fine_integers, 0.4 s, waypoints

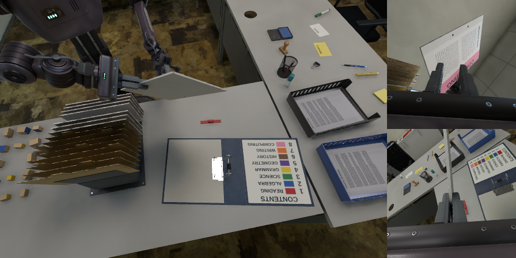R 578 110 1195, 34 82 -46, 73 -54 -43, 4. L 432 232 1024, 93 -20 32, -16 56 81, 26. Base. Camera 982 62 1616, -41 20 -89, 52 85 -5
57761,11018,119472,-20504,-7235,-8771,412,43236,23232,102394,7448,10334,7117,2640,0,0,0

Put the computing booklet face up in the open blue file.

61007,14826,113973,-20784,-2450,-8307,44,43212,23228,102361,7456,10326,7120,2640,5,8,-3
